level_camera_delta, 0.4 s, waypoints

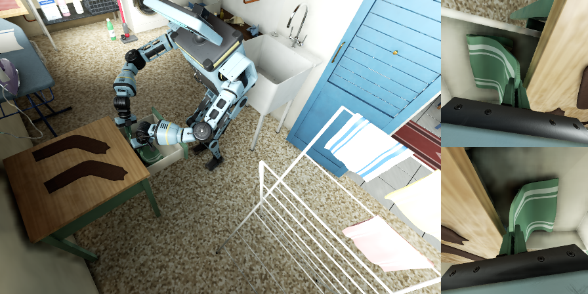R -457 1095 845, 8 91 -41, 76 21 61, 3. L -368 1094 734, -29 96 3, -76 -21 -61, 3. Base. Camera 1806, 8 81 59, 100 -10 0

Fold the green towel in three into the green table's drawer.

R507526506501502509497 L507526505496500505497 B500500500
